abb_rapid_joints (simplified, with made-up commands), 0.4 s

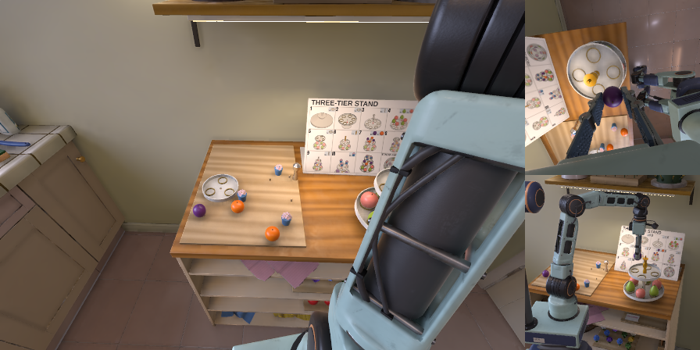R joints 16 12 -37 91 8 80 39, 333 -324 291, 1 1 -100, -100 5 -1, 39. Torso joints 327. Base. Camera 2 123 620, 73 -11 -67, -15 -99 0
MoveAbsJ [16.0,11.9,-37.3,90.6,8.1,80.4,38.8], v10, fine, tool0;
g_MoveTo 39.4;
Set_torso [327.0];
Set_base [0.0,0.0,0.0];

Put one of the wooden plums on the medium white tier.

MoveAbsJ [24.2,25.9,-41.8,77.4,17.5,83.3,36.5], v300, fine, tool0;
g_MoveTo 30.8;
